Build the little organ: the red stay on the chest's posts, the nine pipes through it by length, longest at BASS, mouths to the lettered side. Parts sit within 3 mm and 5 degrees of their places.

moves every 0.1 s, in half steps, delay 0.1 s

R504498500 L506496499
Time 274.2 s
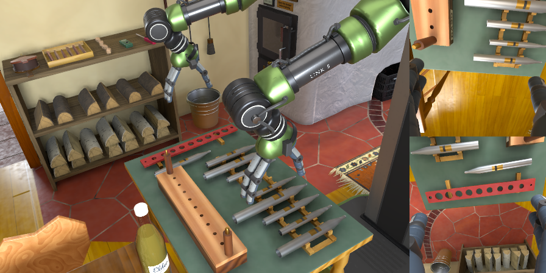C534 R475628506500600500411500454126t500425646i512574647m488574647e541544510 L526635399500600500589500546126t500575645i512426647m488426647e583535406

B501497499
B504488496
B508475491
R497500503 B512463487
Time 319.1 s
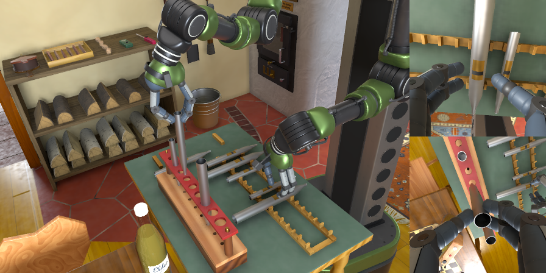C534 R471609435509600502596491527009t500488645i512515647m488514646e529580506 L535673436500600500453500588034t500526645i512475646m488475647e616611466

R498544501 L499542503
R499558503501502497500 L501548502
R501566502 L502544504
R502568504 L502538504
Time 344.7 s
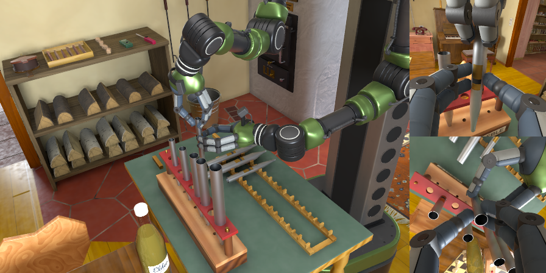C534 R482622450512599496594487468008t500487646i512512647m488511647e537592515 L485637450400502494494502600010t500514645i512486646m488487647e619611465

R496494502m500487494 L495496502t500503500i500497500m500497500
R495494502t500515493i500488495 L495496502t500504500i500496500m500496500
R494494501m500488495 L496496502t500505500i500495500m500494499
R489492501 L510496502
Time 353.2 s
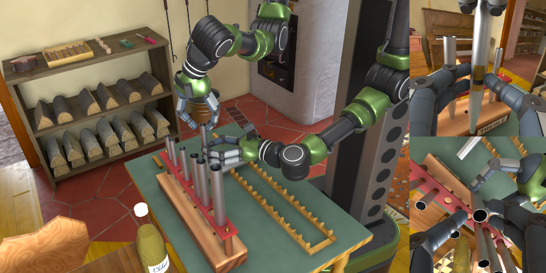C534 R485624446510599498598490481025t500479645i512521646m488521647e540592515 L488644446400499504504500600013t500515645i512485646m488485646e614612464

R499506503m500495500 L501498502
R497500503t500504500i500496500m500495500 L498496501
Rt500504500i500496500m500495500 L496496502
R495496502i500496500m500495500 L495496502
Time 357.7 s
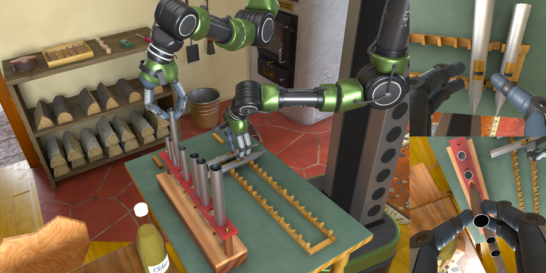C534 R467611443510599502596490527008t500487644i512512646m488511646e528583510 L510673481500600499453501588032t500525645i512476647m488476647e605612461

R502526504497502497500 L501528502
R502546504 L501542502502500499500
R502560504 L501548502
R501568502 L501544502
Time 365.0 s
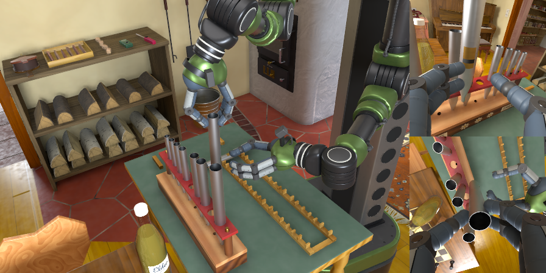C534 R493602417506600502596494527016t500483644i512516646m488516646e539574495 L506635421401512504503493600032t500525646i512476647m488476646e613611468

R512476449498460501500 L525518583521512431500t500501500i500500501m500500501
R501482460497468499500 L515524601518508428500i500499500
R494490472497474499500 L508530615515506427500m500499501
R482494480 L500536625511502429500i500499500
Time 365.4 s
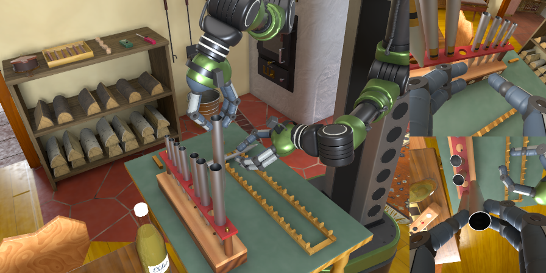C534 R495598408505600503588494547016t500483644i512516646m488516646e539568490 L511638431411544514506480598026t500522645i512479647m488478646e617611471

R470496483500490500500 L496538631510498431500
R466496483 L491542634508494435500
R469498485 L487544636507490438500
R481496491 L483548637504488441500
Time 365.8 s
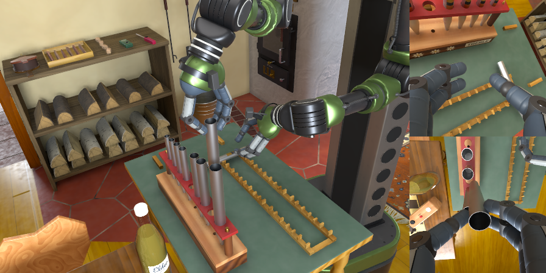C534 R491598404505600504583494555016t500483644i512516646m488516646e537563488 L511645452437575519496473596029t500524645i512478647m488478647e621610469

L483552635502484442500
L481558632499482445500
L478564626497478446500
L480570615496474449500
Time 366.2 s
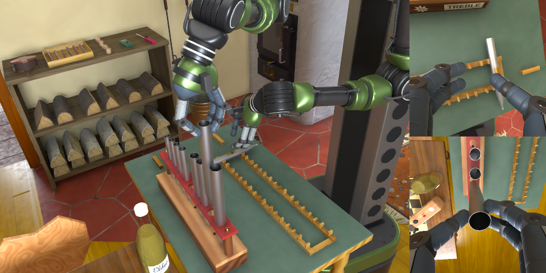C534 R489597402505600504583494556016t500483644i512516646m488516646e535560487 L509654473463592516480476595029t500524645i512478647m488478647e618611462

L481572599498472452500
L485566573497472460500
L489558549498476468500
L495550527499482478500
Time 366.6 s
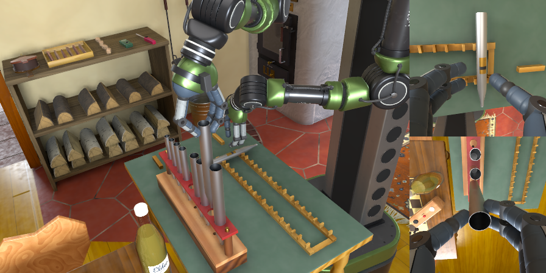C534 R489597402505600504583494556016t500483644i512516646m488516646e535560487 L506665488487599511462485591029t500524645i512478647m488478647e607612461

L498542514
L499528507
L500514504
hold
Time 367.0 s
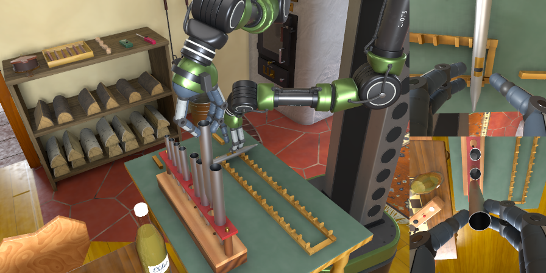C534 R489597402505600504583494556016t500483644i512516646m488516646e535560487 L506672492495599509453490588029t500524645i512478647m488478647e602612461

hold
hold
R499512503 L502514504
R499528503 L501528506498498501500
R499548503 L501542506
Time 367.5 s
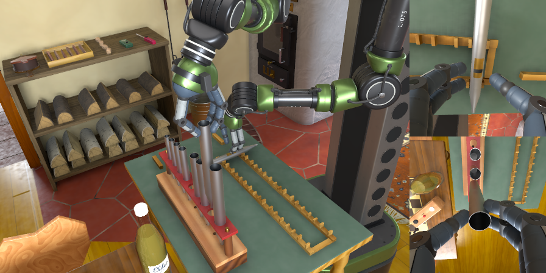C534 R489598402505600504583494556016t500483644i512516646m488516646e535560487 L505673492495599509453489588029t500524645i512478647m488478647e602612461

R502560504 L499548507
R502566504 L498546505500500500500
R502568504500500500500 L498538505
R501562502 L500528504
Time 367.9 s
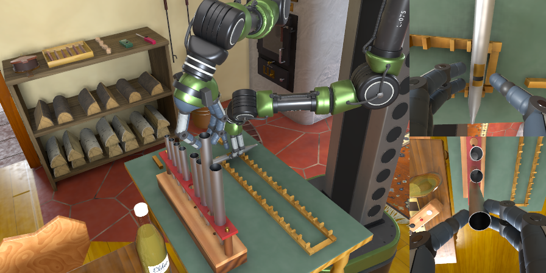C534 R489605402505600504583494556016t500483644i512516646m488516646e536562488 L505679492495599509453490588029t500524645i512478647m488478647e601612461

R502558504 L502518504t500497500i500504500m500505499
R502550504 Lt500496500i500505500m500506499
R502542504 Li500505500m500506500
R502534504 L501500502t500496500i500505500m500504500
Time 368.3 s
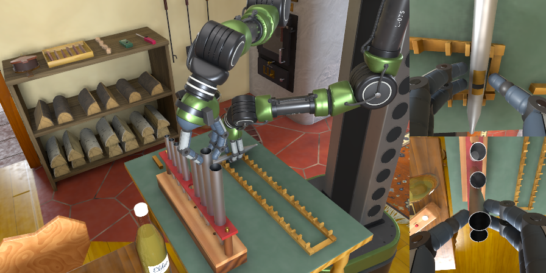C534 R489615402505600504583493556016t500483644i512516646m488516646e536563489 L505684493495599509453490588026t500522645i512479647m488480647e600612461

R501526502 Lt500496500i500505500m500499500
R501522502 Lt500496501i500501500m500499500
R501520502 L501498502t500498499i500503499m500504499
R502518504 L501488502t500492496i500508496m500509497
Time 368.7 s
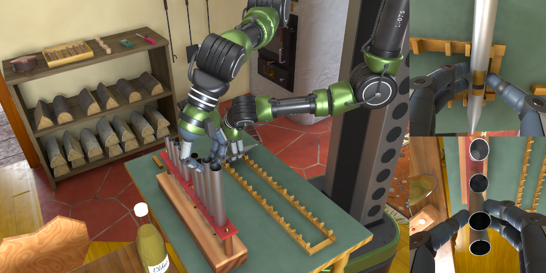C534 R489621402505600504583493556016t500483644i512516646m488516646e536563489 L505684493495599509453490588019t500518646i512483647m488482647e600612461

R502516504 L501476502t500486493i500514494m500514495
R502510504 L501462502500502504500t500485493i500514495
R502506504t500511496i500491497m500490497 L503456501502506508500
Rt500504499i500497499m500497499 L501450497501512517500
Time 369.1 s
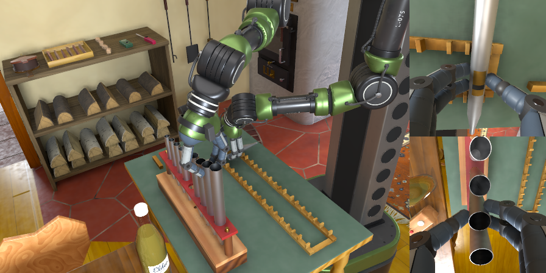C534 R489624402505600504583493556016t500483644i512516646m488516646e536563489 L505682493495599509453490588016t500517644i512484646m488484646e600612461

Rt500499500i500501500m500501500 L500446491503518525500
Rt500498500i500502500m500502500 L496440477503524536500
Rt500497500i500503500m500503500 L495438465503528545500
Rt500496500i500504500m500504500 L492436453502528552500
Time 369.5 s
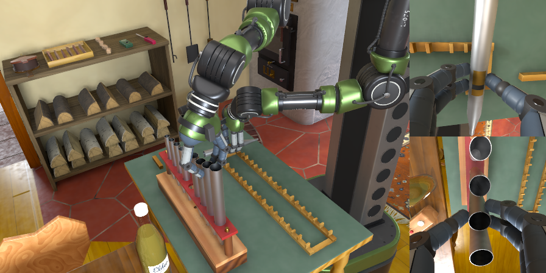C534 R489624402505600504583493556019t500481645i512518646m488517646e536563489 L505674491484598511462484591015t500517644i512484646m488484646e606612461

R502498504t500494500i500507500m500507500 L489440446502526556500
R502486504i500505500 L488444440500522557500
R502472504 L486450436498518558500
R502456504500502500500t500499501 L485454432496514559500
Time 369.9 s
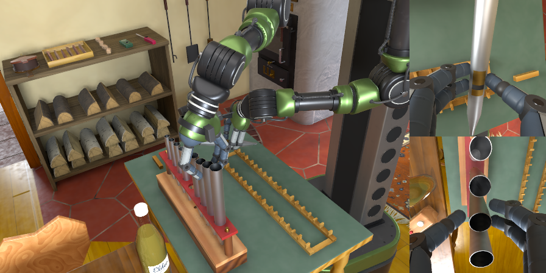C534 R489624402505600504583493556031t500475645i512523646m488523646e536563489 L503664483459590517481474595015t500517644i512484646m488484646e615612461

R502446505500504500500t500502501i500498500m500498500 L484458431494510560500
R501440513500512500500t500503500i500497500 L483460429492508559500
R501442526503522501500t500502500i500498500 L482462427490504560500
R501450555503534501500t500506498i500496499m500496499 L483464429490502560500
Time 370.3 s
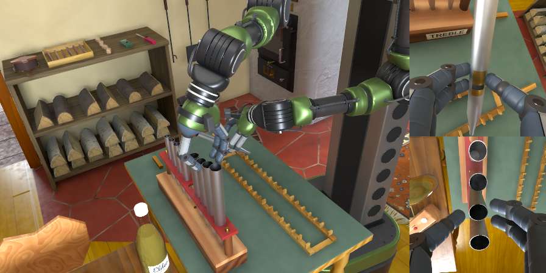C534 R489617402505600504584493554030t500476645i512523646m488523646e536564489 L499657473435573519496472596015t500517644i512484646m488484646e620611463

R499460584503542501500t500500501i500501500m500500501 L483466429488500560500
R499476613503548501500t500499500i500501500 L481464430485496559500
R497488629502548499500m500501501 L482464431484494560500
R498498635501548497500t500499500 L483464433481490559500
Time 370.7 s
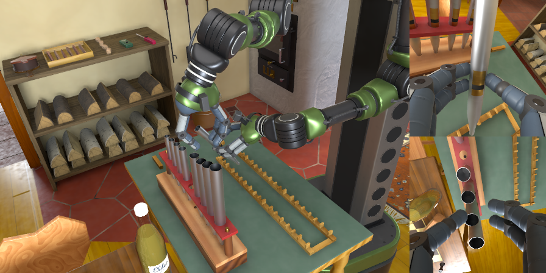C534 R488611412506600504593494536027t500478645i512522646m488522647e537572494 L496652461415550516505478597015t500517644i512484646m488484646e621611466

R498502631501546497500 L484464435479488560500
R500502616499544498500 L483466439477486556500
R500500601499538498500 L485468448478484552500
R500498581499532498500 L487472457481486544500
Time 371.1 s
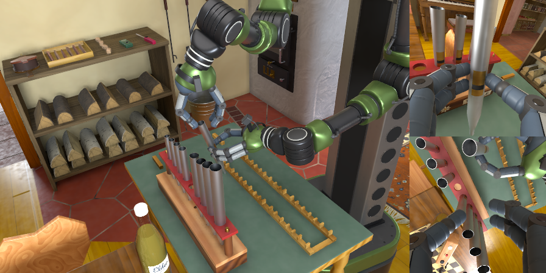C534 R488611432507600501599493512029t500477645i512522646m488522647e539584505 L493645450403522507505490599015t500517644i512484646m488484646e620611467

R500496562499524498500 L492478468484488533500
R500496539499516498500 L495484480490492522500
hold
hold
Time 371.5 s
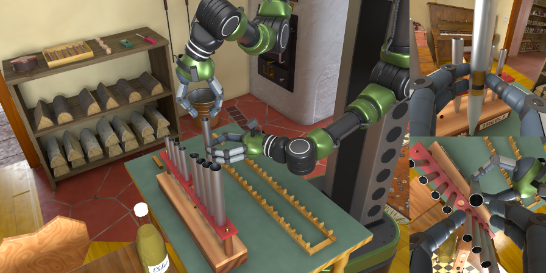C534 R488610443508600499600492497029t500477645i512522646m488522647e539590511 L491641444400502500499499600015t500517644i512484646m488484646e618611467

hold
L501498502
hold
R502500504
R502510504500502500500
R502522504500504500500
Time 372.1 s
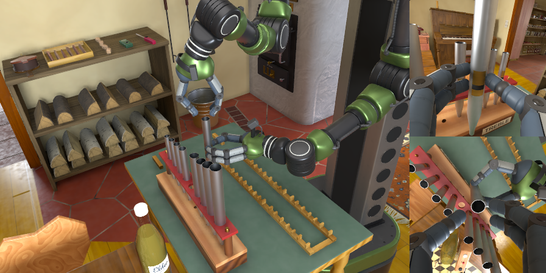C534 R488610443508600499600492496029t500477645i512522646m488522647e539590511 L491641443400500499499500600015t500517644i512484646m488484646e618611466

R502534504500506500500
R501540502500508500500
R501536502
R501530502
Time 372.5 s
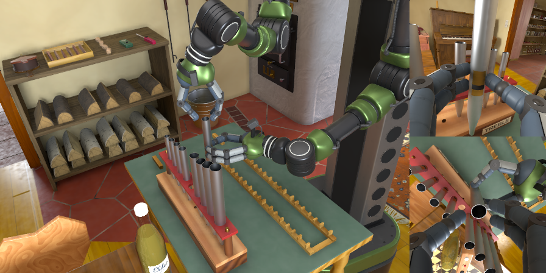C534 R488615444508600499599491493029t500477645i512522646m488522647e540591512 L491641443400500499499500600015t500517644i512484646m488484646e617611466

R502520504500502500500
R502514504t500504500i500497500m500495499
R499506503i500496500m500494499 L499498503
Rt500505500m500494500 L496496502
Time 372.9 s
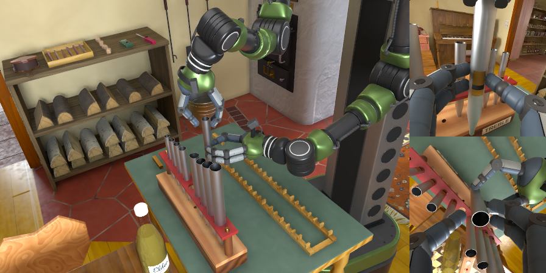C534 R488619444509600499599491491027t500477645i512522646m488522647e541592513 L491641443400500499499500600015t500517644i512484646m488484646e617611466

R496498502t500504500i500496500m500496500
R496496502t500504500i500496500m500496500 L495494502
R495494502t500504500i500496500m500495500 Lt500487495i500514494m500513495
R495494502t500505500i500496500m500495500 L495494502t500490497i500510496m500510497
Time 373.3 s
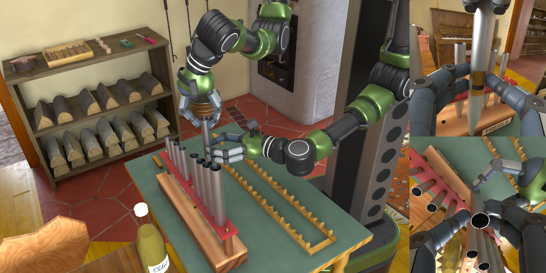C534 R487619444509600499599491491017t500483645i512517646m488516647e540591513 L490641443400500499499500600015t500517644i512484646m488484646e617611466

R495494502t500499500i500496500m500501500 L495496502t500497499i500504499m500503499
R495496502t500504498i500498499m500497498 L495496502t500501500i500499500m500499500
R495496502t500510495i500494497m500491496 L496496502t500502500i500498500m500498500
R495496502t500513495i500493497m500490496 L496496502t500503500i500497500m500496500
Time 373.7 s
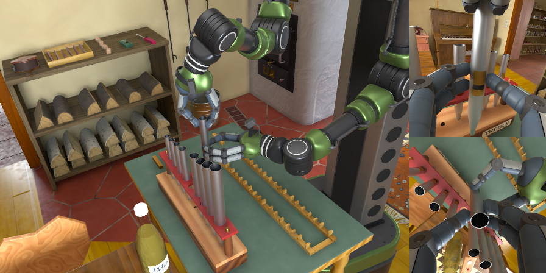C534 R486619444509600499599491491015t500483646i512515647m488515647e540591513 L489640444400500499499500600018t500518645i512483646m488483646e617611466

R495494502i500492497 L496496502i500497500
R495494502 L496496502
R490490502 L505496502i500497500m500498500
R483486501500496500500t500510496 L517496503t500501500m500498500
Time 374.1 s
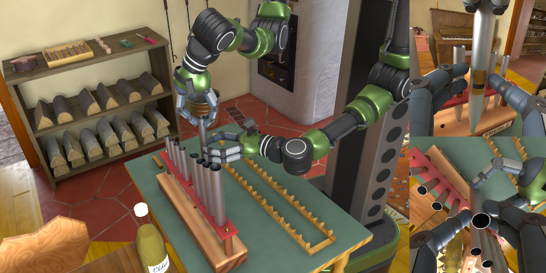C534 R485618444509600499599491491012t500485645i512514646m488514646e539591513 L488640443400500499499500600024t500521645i512480647m488480646e616611465

R480478494500488500500 L528498503499498498500t500502501
R482470484500478500500t500511496i500491497m500490497 L535498504500494496500
R493456461500468500500t500513495i500490496m500489496 L541496508504488489500
R502446442498460501500t500514494i500489496m500487495 L545494512506482484500t500505500i500496500m500496500
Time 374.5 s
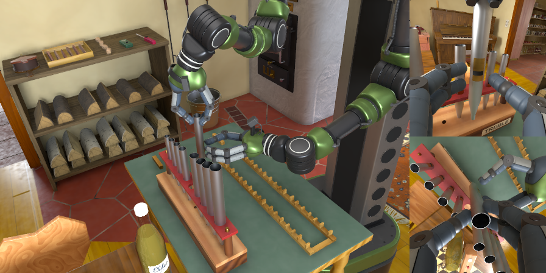C534 R482616443509600500600491496012t500485645i512514646m488514646e537589511 L491640444400501498498500600027t500523645i512478647m488478646e619611467

R505446434498456501500t500515494i500488496 L554492522510476478500t500513500i500487500m500487500
R500454436498458501500 L563490528510472474500t500520500i500479500m500480500
R487468451498468501500m500487495 L565488532512470473500m500483500
R473480464498478501500 L562486531510470474500t500510500
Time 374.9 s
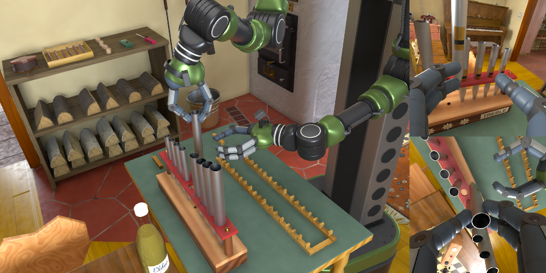C534 R482608433509600502598491518011t500486644i512514646m488514646e535583505 L499639446402512487487497599050t500534646i512467647m488467647e630608472

R464490475 L552488527510474478500
R462496480 L540490521508480483500
R474498486 L526494513504488489500
R486498493
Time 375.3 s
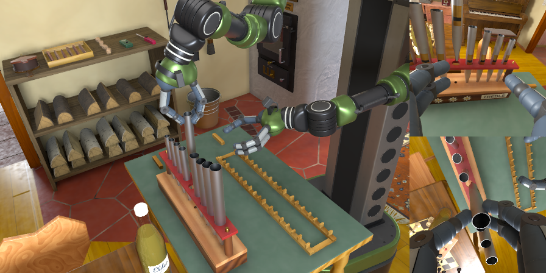C534 R478606428508600502596492527011t500486645i512514646m488514646e532577502 L507638449406525475473494596069t500544646i512457647m488458647e644603472

L506498504
hold
hold
hold
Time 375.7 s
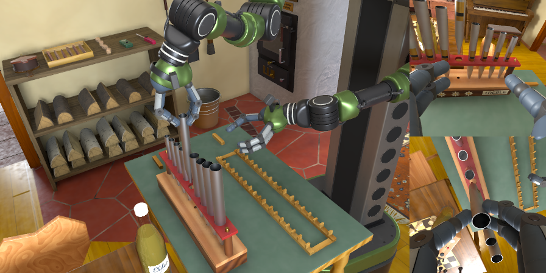C534 R476606427508600502596492527011t500486645i512514646m488514646e531576501 L509638450408528472469494595070t500544646i512457647m488457647e647602471

R501512502502500499500
R501526502503502497500
R502546504
R500558504
R500566504
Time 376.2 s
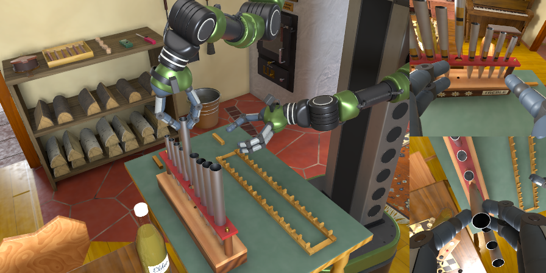C534 R476609427509600503596490526011t500486645i512514646m488514646e531576501 L509638450408528472469494595070t500544646i512457647m488457647e647602471

R500568504
R502564504
R502560504
R502550504
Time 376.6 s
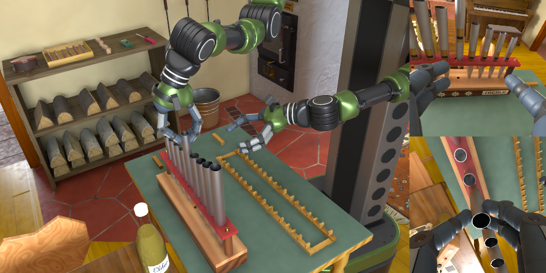C534 R475620427510599503596490526011t500486645i512514646m488514646e531578502 L509638450408528472469494595070t500544646i512457647m488457647e647603471

R501542502
R501534502
R501528502t500514494i500488495
R502524504
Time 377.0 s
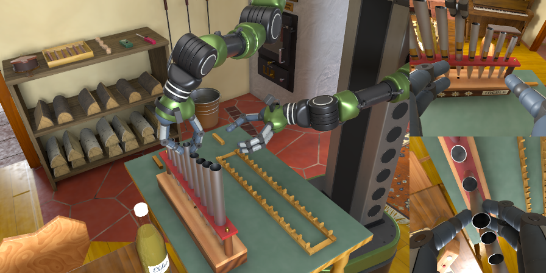C534 R475628427510599503596490526011t500486645i512514646m488514646e532579503 L509638450408528472469494595070t500544646i512457647m488457647e647603471

R502522504
R502520504
R501518502
hold
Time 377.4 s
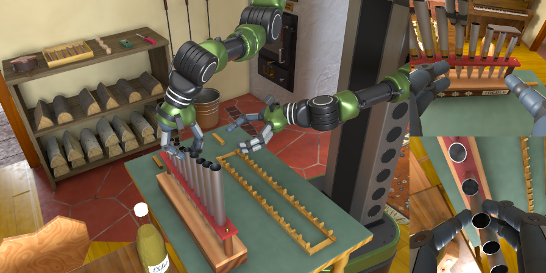C534 R475631427510599503596490526011t500486644i512514646m488513646e532579503 L509638450408528472469494595070t500544646i512457647m488457647e647603471

Rt500511496i500491496m500490496
Rt500504499i500497499m500497499
Rt500499500i500501500m500501500
Rt500498500i500502500m500502500
R502502504t500497500i500503500m500503500
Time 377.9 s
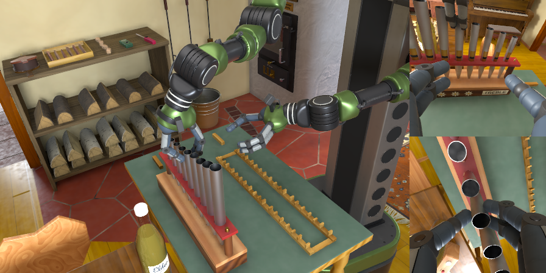C534 R475633427510599503596490526014t500484645i512516646m488515647e532579503 L509638450408528472469494595070t500544646i512457647m488457647e647603471

Rt500496500i500504500m500504500
Rt500493500i500506500m500507500
Rt500495500
hold
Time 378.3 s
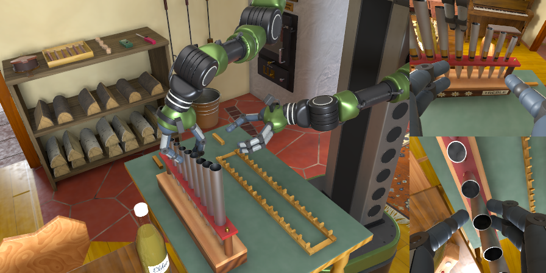C534 R475633427510599503596490526024t500479645i512520646m488520646e532580504 L509638450408528472469494595070t500544646i512457647m488457647e647603471

Rm500501500
hold
hold
hold
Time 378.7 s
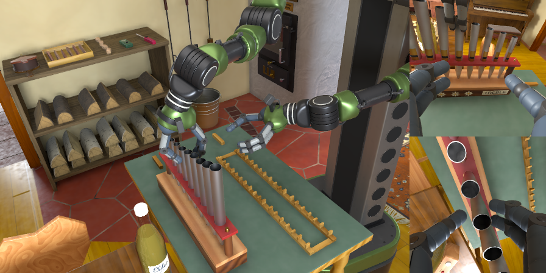C534 R475633427510599503596490526028t500477645i512522646m488522646e532580504 L509638450408528472469494595070t500544646i512457647m488457647e647603471

hold
R501496502
R501486502
R501472502
R503454503
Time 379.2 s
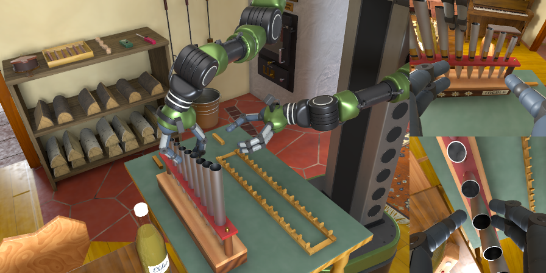C534 R475633427510599503596490526028t500477645i512522646m488522646e532580504 L509638450408528472469494595070t500544646i512457647m488457647e647603471

R507440506
R527436516
R547440527
R562452535
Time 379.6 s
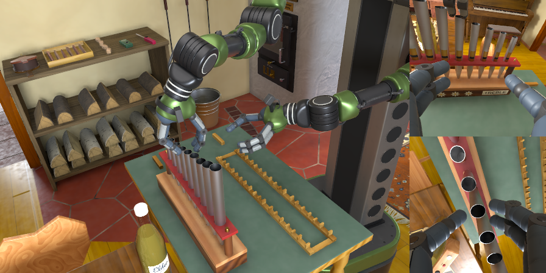C534 R476627427510600503596490526028t500477645i512522646m488522646e533580504 L509638450408528472469494595070t500544646i512457647m488457647e647603471

R565460536
R556470532
R542478525
R527486516
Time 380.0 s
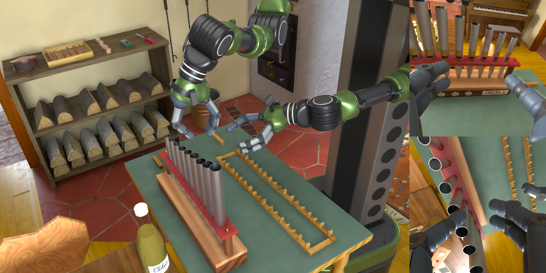C534 R486619432509600502596490526028t500477645i512522646m488522646e538586508 L509638450408528472469494595070t500544646i512457647m488457647e647603471

hold
hold
hold
hold
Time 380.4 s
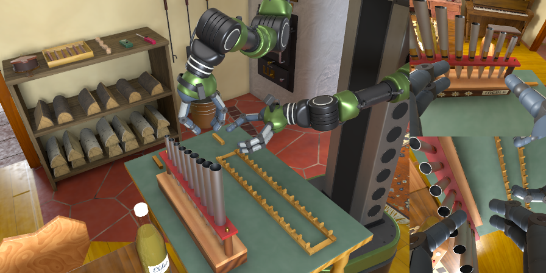C534 R489617434510600503596490526028t500477645i512522646m488522646e539588509 L509638450408528472469494595070t500544646i512457647m488457647e647603471

hold
hold
hold
hold
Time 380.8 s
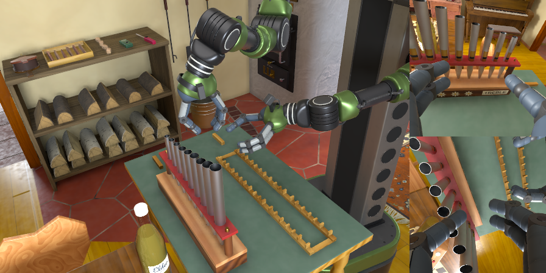C534 R489617434510599503596490526028t500477645i512522646m488522646e539588509 L509638450408528472469494595070t500544646i512457647m488457647e647603471

hold
hold
hold
hold
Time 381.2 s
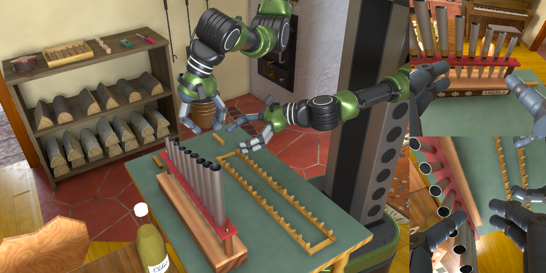C534 R489617434510599503596490526028t500477645i512522646m488522646e539588509 L509638450408528472469494595070t500544646i512457647m488457647e647603471

done
